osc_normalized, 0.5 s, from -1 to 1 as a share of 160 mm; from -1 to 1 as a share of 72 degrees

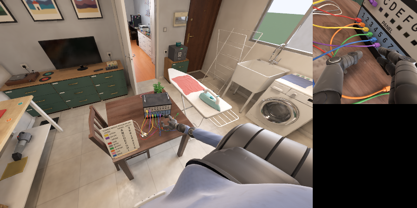R 693 -501 804, 89 18 -41, 38 -80 46, 42, tips 0 -18 177, 15 46 178, -15 47 178. Base. Camera 122 -54 1737, 61 -39 -69, -54 -84 0

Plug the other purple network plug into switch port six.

[0.129, 0.127, 0.011, 0.000, 0.000, 0.000, 0.45, 0.000, 0.000, 0.000, 0.000, 0.000, 0.000, 0.000, 0.000, 0.000, 0.000, 0.000, 0.000]
